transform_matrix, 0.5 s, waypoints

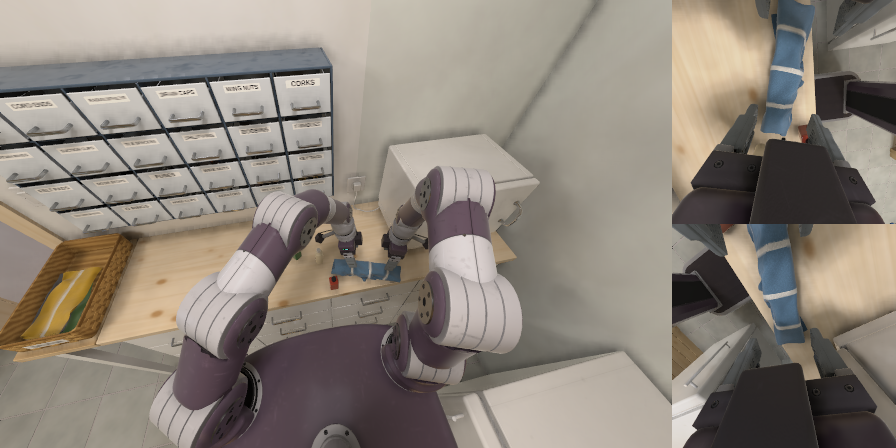R 372 -280 132, 2 7 -100, 95 -31 -1, 72. L 410 -159 129, -8 -22 -97, -95 30 1, 72. Base. Head -11 52. Camera 16 -17 829, 61 -12 -78, -20 -98 0
right matrix: 0.306 0.952 0.015 0.372 0.949 -0.306 0.074 -0.280 0.075 -0.008 -0.997 0.132; gripper: 0.072
left matrix: -0.291 -0.953 -0.082 0.410 -0.927 0.302 -0.224 -0.159 0.238 0.011 -0.971 0.129; gripper: 0.072
base: 0.000 0.000 0.000
head: -0.200 0.899

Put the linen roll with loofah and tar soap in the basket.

right matrix: 0.306 0.952 0.019 0.378 0.949 -0.307 0.072 -0.276 0.075 -0.004 -0.997 0.069
left matrix: -0.301 -0.951 -0.077 0.414 -0.924 0.310 -0.224 -0.160 0.236 0.003 -0.972 0.071
